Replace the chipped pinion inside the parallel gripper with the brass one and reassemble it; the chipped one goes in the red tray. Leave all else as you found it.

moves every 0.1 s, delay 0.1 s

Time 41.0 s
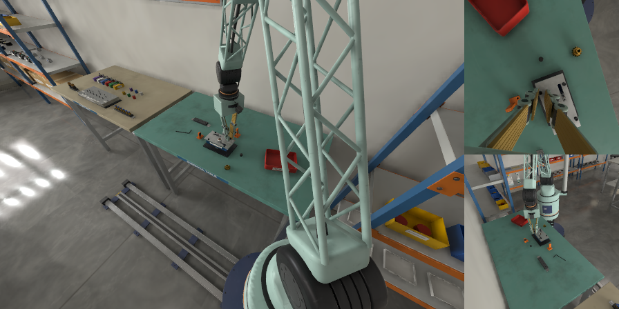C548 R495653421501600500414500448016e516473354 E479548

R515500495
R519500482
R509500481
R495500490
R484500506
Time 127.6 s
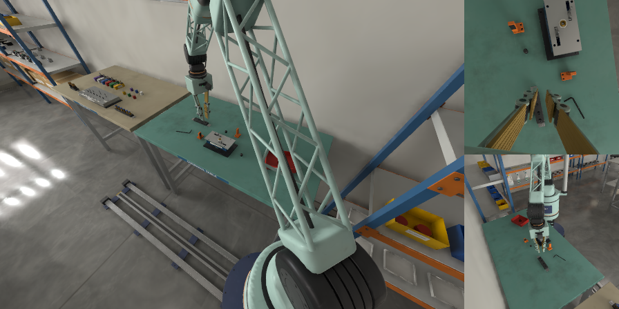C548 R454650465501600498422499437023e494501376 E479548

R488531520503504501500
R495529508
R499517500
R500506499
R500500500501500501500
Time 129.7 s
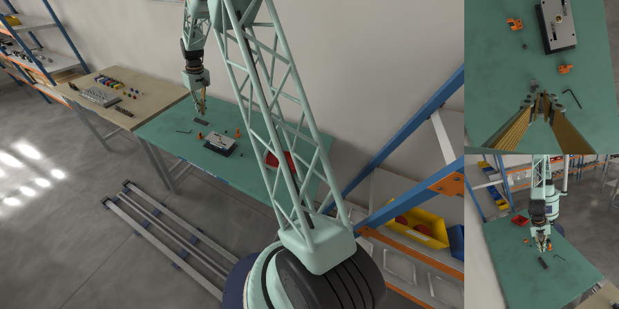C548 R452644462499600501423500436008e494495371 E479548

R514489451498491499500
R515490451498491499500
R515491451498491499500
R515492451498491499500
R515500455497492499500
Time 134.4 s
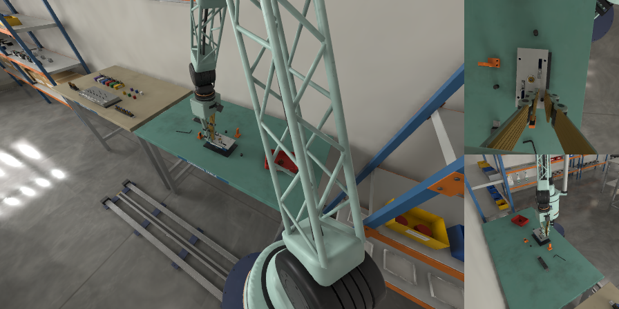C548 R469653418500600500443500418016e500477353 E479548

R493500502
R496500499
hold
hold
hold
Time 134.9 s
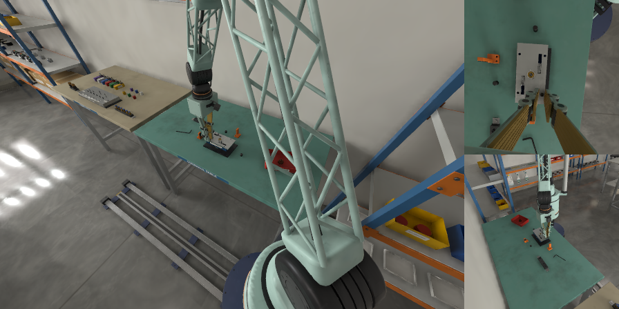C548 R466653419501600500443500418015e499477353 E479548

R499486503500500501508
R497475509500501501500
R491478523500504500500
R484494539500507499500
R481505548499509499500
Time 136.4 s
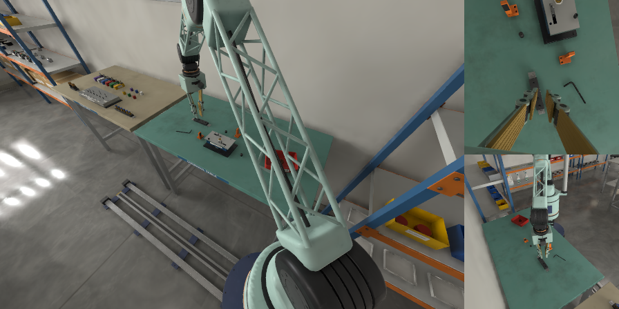C548 R444654474501600498419499441023e487515383 E479548

R497528507
R500516501
hold
R500500500501500500500
hold
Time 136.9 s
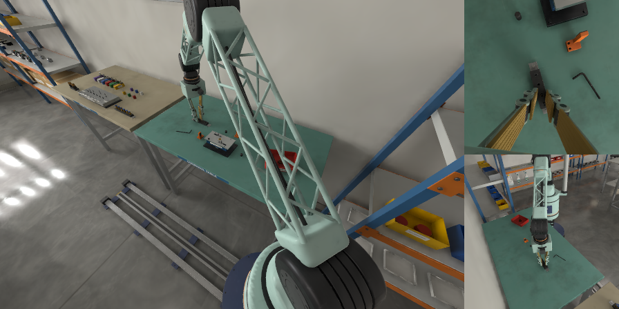C548 R442663477500600500418500442023e486518386 E479548

R500501500
R501499500500500500484
R500500500
hold
hold
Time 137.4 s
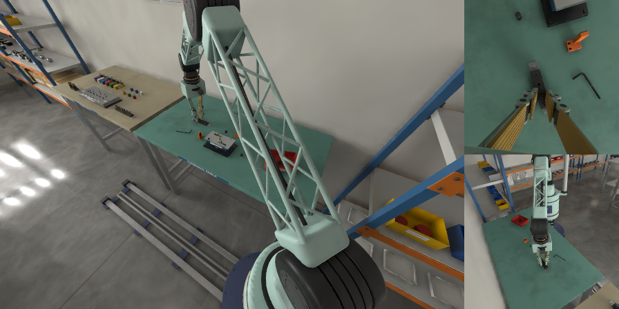C548 R442663477500600500418500442015e486519385 E479548

hold
hold
R500500500500500500497
hold
hold
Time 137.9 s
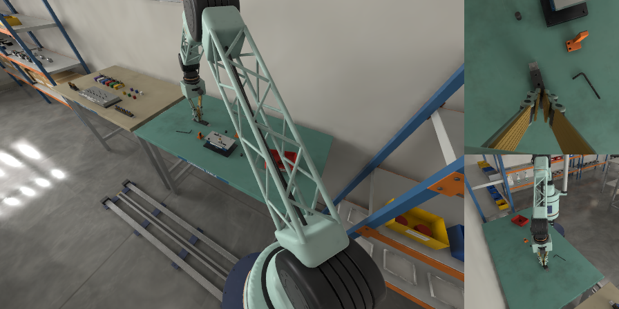C548 R442663477500600500418500442008e486519385 E479548

R500484500
R502468498
R510461489500499500500
R520468479500497500500
R530478469500494500500
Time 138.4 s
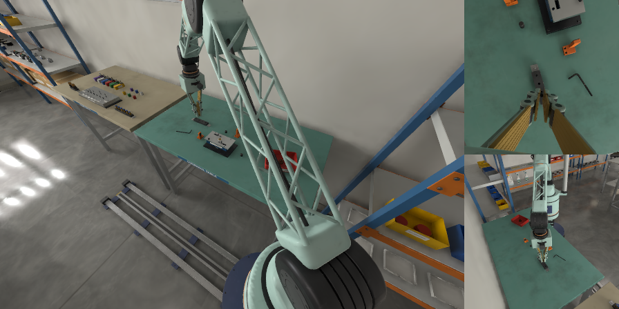C548 R445651474500600500419500441008e490507379 E479548

R535486463499493500500
R536492461498493500500
R537492461498493499500
R537491460498493499500
R536492461498493499500
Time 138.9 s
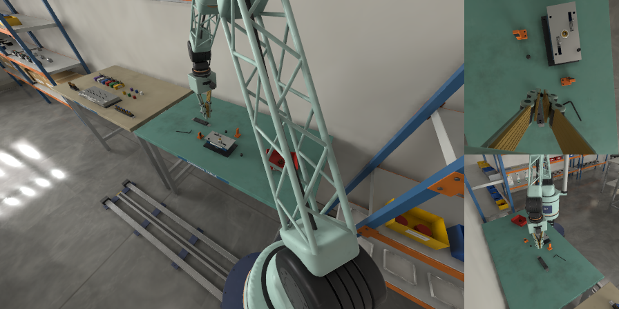C548 R462645457499600502426500432008e500490368 E479548

R537492461498494499500
R537493461498494498500
R537493461498493498500
R537493461498493498500
R537495461498493499500
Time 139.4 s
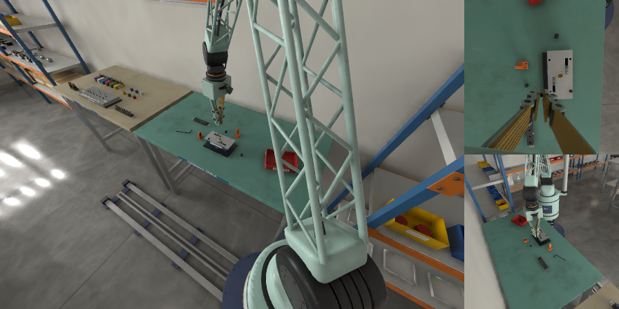C548 R482641436499600502435501424008e512474354 E479548

R534500464498493499500
R523511476
R511521489498498498500
R503518497
R501506500498500499500
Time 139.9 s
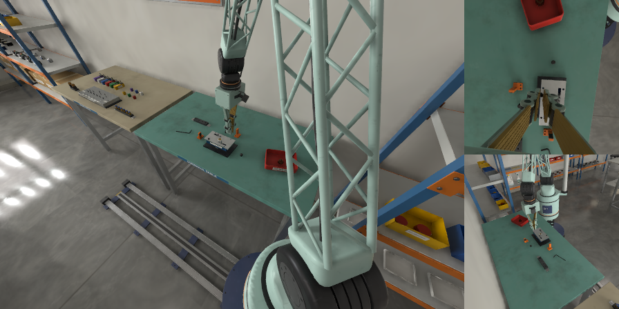C548 R496644421499600502443501418008e519468348 E479548

hold
hold
hold
hold
R501505497
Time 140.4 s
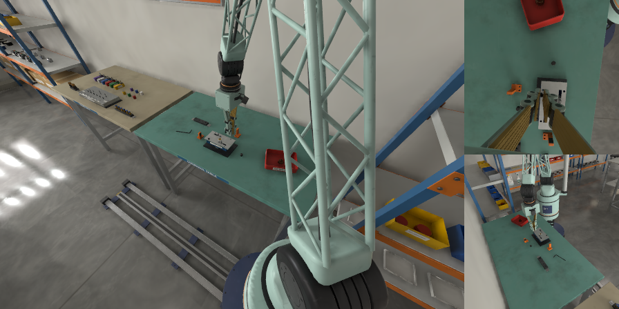C548 R497645421500600500443500418008e518469350 E479548

R501510494
R501513495
R500512498
R500510500
R500507500
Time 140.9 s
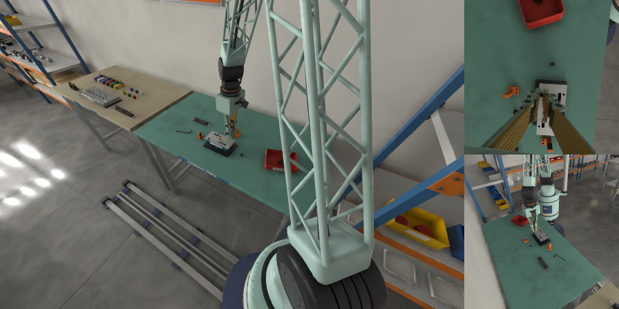C548 R497651419500600500443500418008e517471353 E479548

R500505500
R500504500
hold
hold
R499502499500500500507
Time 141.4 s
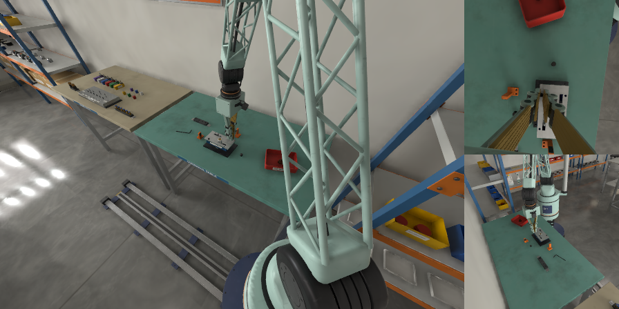C548 R497652420500600500443500418007e517472353 E479548

hold
hold
hold
R500503501
hold
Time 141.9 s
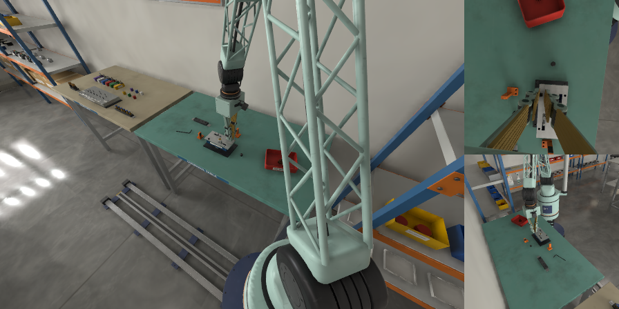C548 R497652419500600500443500418014e517472353 E479548

R501504502
R502503503
R500503507
R495502512
R490502511
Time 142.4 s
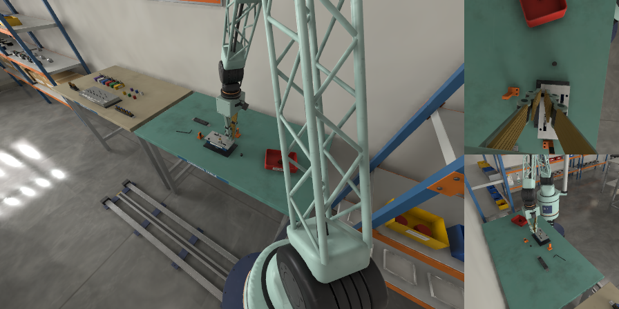C548 R497653421500600499443499418016e517473355 E479548

R489502503
R498500490
R511500479
R518500483
R516500494
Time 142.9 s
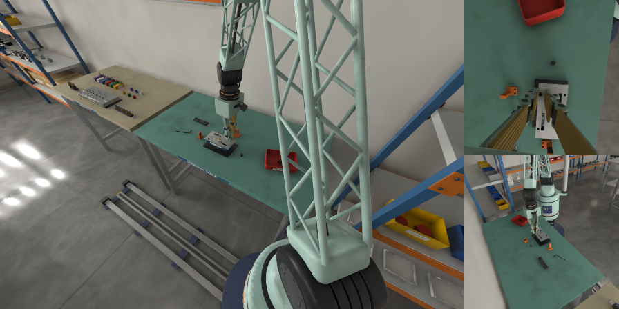C548 R498653418500600501443501418016e517471353 E479548

R504500509
R489500521
R481500517
R484500506
R501501499501500500500
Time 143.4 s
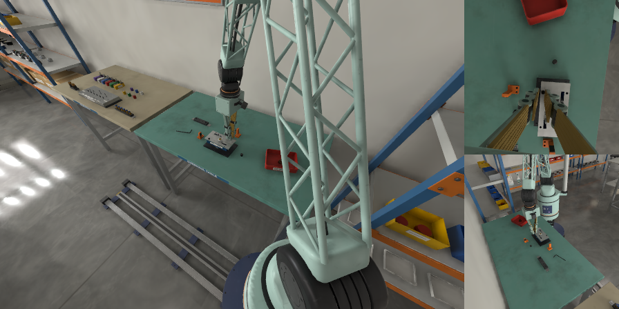C548 R497653422500600498443499418016e517473355 E479548

hold
R501501500
hold
R501500501500500500500
hold
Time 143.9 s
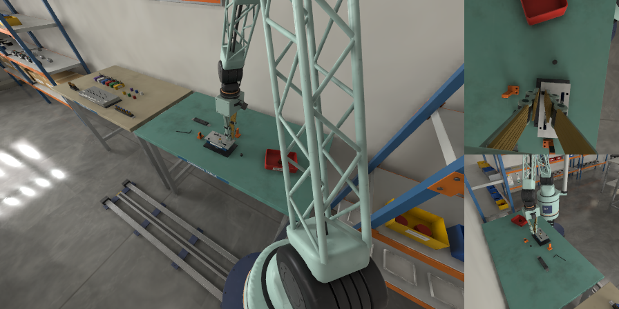C548 R496653421500600499443499418015e517473355 E479548

R500499500501500500500
R499499499
R499499499
R499500499
hold
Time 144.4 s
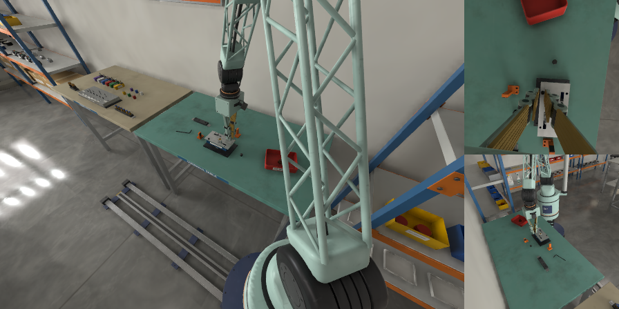C548 R496653421500600500443500418015e517473355 E479548

hold
R499500498
R498500494501500500500
R504500488
R512500485
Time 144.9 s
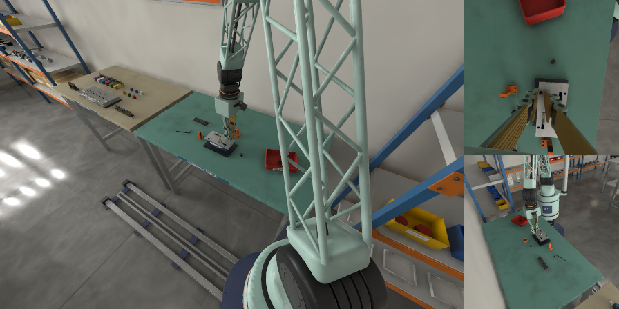C548 R496653419500600501443501418017e517472353 E479548

R514500492
R509500503
R495500516
R483500521
R481500513500500499500
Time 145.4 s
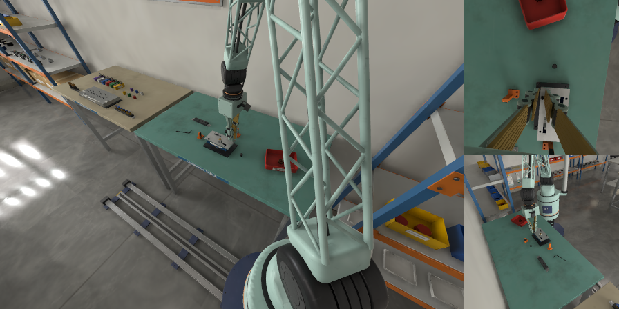C548 R497653421500600499443499418016e517473355 E479548

R489500498
R504499484
R516500480
R519500488
R511500502
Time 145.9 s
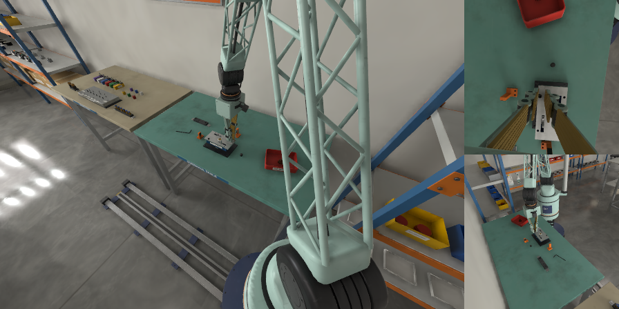C548 R499653417500600502443502418015e518471352 E479548

R496501516
R484500520
R481501513
R489501499
R504501484
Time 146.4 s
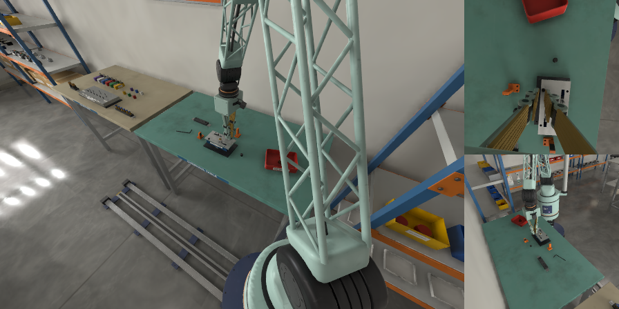C548 R494653421501600499443500418015e515473355 E479548

R516501479
R519500488
R511501501
R496500516
R484500521
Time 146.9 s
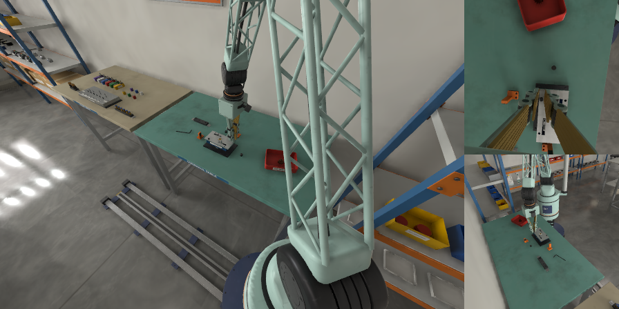C548 R499653420500600501443500418016e518472354 E479548

R482501512
R489500499
R504500484
R516500479
R519500488
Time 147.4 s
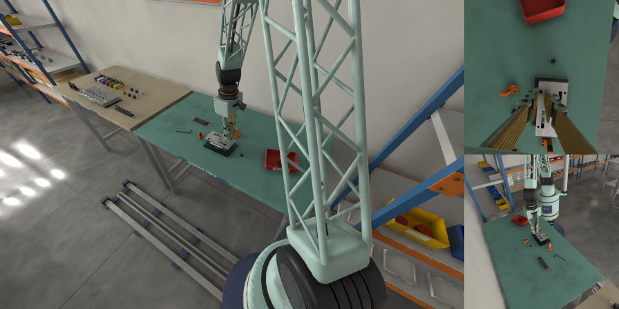C548 R496653419500600501443501418016e516473353 E479548

R512500501
R496500516
R483500521
R481501512
R488501499
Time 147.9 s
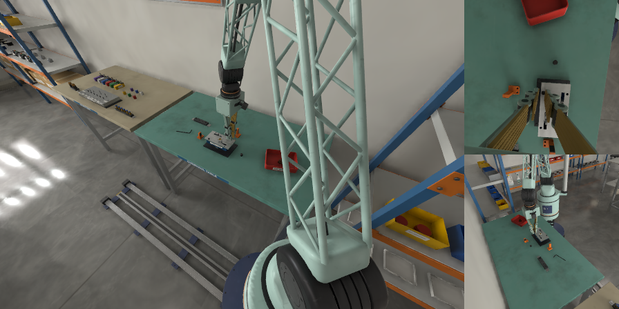C549 R495653422500600499443500418015e516474355 E479548

R499500489
R507499488
R509500493
R506500500
R504501502
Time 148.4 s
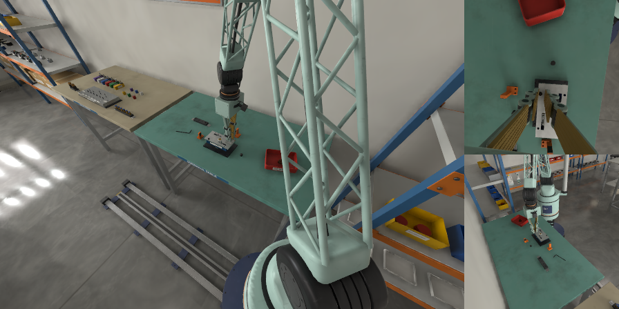C548 R497653419500600501443501418015e517472353 E479548

hold
R500500500
R500500500500500500485
R500500500
hold
hold
